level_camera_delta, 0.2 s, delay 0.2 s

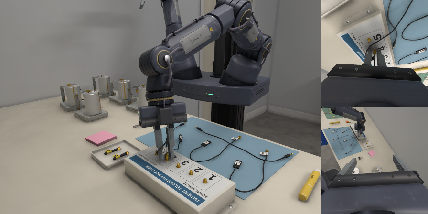R -128 -124 1022, -11 59 -80, -90 -40 -17, 110. L 3 287 504, 7 96 -25, 97 0 24, 15. Camera 346, -1 32 95, 100 4 0

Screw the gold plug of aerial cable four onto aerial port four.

R500500500500500500500 L502501500501535500493
